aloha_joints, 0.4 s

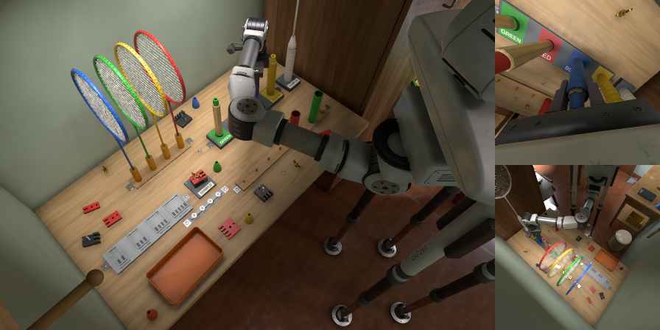R joints 17 93 93 84 86 88 78, 542 -496 154, 0 0 -100, 2 -100 0, 32. Torso joints 611. Base. Camera 574 429 1092, 0 -52 -85, -100 0 0
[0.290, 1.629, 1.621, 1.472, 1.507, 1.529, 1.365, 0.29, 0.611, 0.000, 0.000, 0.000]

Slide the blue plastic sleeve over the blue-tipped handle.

[0.290, 1.626, 1.624, 1.473, 1.511, 1.524, 1.365, 0.49, 0.611, 0.000, 0.000, 0.000]
